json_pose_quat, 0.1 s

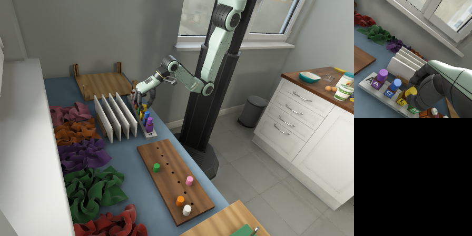R 455 -245 107, 4 0 -100, 73 -69 3, 15, tips 19 37 148, 31 70 150, 7 72 149, -14 52 68. Base. Camera 1262 152 709, -79 -20 -58, -36 92 17
{"arm": {"position": [0.455, -0.245, 0.107], "rotation": [0.007, 0.918, 0.396, 0.021], "gripper": 0.015, "thumb": [0.019, 0.037, 0.148], "index": [0.031, 0.070, 0.150], "middle": [0.007, 0.072, 0.149], "ring": [-0.014, 0.052, 0.068]}, "base": [0.000, 0.000, 0.000]}

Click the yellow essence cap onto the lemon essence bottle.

{"arm": {"position": [0.455, -0.245, 0.102], "rotation": [0.008, 0.918, 0.396, 0.022], "gripper": 0.000, "thumb": [0.023, 0.065, 0.137], "index": [0.028, 0.053, 0.143], "middle": [0.007, 0.060, 0.144]}}
